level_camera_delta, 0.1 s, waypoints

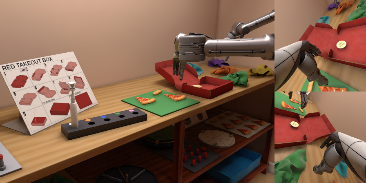R 554 327 1786, 0 100 0, -100 0 4, 46, tips 12 8 133, 16 94 135, 7 47 80, -11 43 71. L 246 365 1488, 0 100 1, 2 1 -100, 91, tips 10 3 134, 25 -105 135, 6 -105 135, -11 -105 132. Base. Camera 1360, 0 30 96, 100 0 0

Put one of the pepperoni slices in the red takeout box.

R500500500500500501499t500500500m500499499r500500500 L480498486500510500499t500500500i500500500m500500500r500500500 B500500500
